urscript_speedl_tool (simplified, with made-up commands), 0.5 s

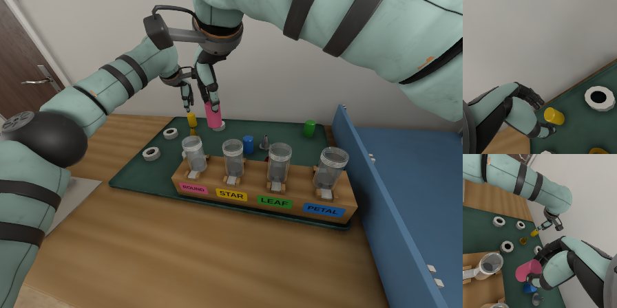R -50 135 320, 0 100 0, -37 0 93, 24, tips 13 21 104, 18 57 106, 4 58 105. L -168 242 564, 1 100 -1, 2 -1 -100, 39, tips 13 -13 105, 17 -65 106, 3 -65 105. Base. Head 14 21. Camera 1197, -5 64 76, 100 8 0

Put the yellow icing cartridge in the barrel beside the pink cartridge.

right: speedl(in_tool([0.109, -0.032, 0.010, 0.00, 0.00, -0.14]), a=5)
right: rq_move(226)
right: set_thumb([0.001, 0.009, -0.004])
right: set_index([-0.001, -0.004, -0.002])
right: set_middle([0.000, 0.000, 0.000])
left: speedl(in_tool([-0.017, -0.033, 0.034, 0.00, -0.01, -0.02]), a=5)
left: rq_move(131)
left: set_thumb([0.000, 0.000, 0.000])
left: set_index([0.000, 0.000, 0.000])
left: set_middle([0.000, 0.000, 0.000])
set_base([0.000, 0.000, 0.000])
set_head([0.00, 0.00])
